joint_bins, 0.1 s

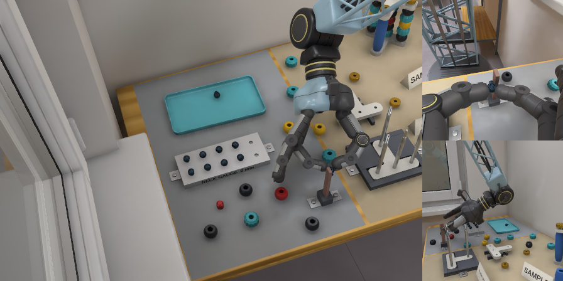R joints 7 54 27 98 5 87 -62, 501 188 865, -85 15 -50, 17 99 0, 7, tips 0 -17 159, 30 101 174, 0 13 161, -30 95 177. Torso joints 448. Base. Camera -47 462 1715, 62 -6 -78, -19 -98 -8

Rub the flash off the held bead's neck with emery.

128 130 128 127 127 127 128 0 128 128 128 128 128 128 128 128 128 128 128 128 128 128 128 128
